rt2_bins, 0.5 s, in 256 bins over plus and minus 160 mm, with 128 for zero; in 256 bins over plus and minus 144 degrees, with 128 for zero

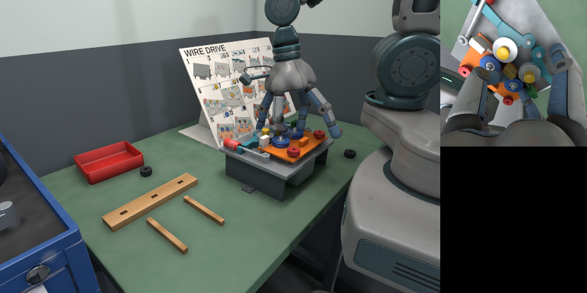R 335 -56 107, -21 1 -98, -14 -99 2, 35, tips 0 -26 157, 98 0 156, 0 28 157, -98 0 155. Base. Camera 133 524 364, 52 -72 -45, -82 -58 -1

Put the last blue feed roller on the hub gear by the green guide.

0 128 128 131 128 128 128 186 128 123 128 128 128 128 128 133 129 128 128 128 128 128 128
